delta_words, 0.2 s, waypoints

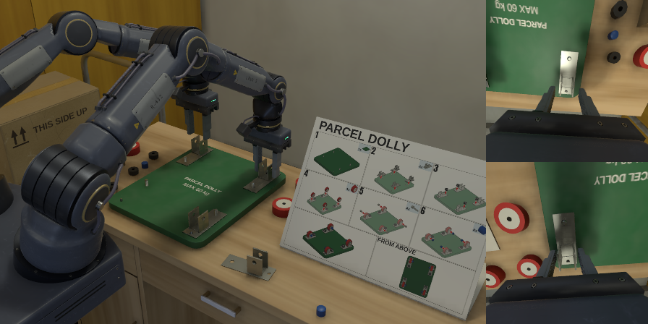R 49 749 1265, 0 100 0, -80 0 60, 43. L -131 710 1400, 0 100 -1, -80 0 60, 46. Base. Camera 1550, -1 50 87, 100 2 0

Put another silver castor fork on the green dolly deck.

R right 0 tipaway 0 open 3 L right 0 B500500500
